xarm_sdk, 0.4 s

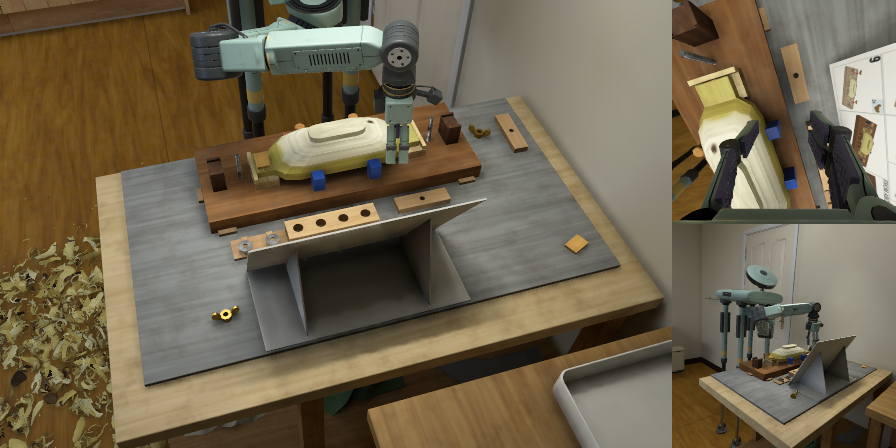R 604 77 169, 1 5 -100, 96 -29 -1, 63. Base. Camera 1520 -328 1120, -60 18 -78, 28 96 1
arm.set_servo_cartesian([604.3, 76.8, 169.0, -179.6, -2.8, 73.4])
arm.set_gripper_position(449)
base.move(0.0, 0.0, 0.0)

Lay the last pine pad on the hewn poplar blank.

arm.set_servo_cartesian([668.0, 165.5, 150.2, -179.7, -6.0, 60.7])
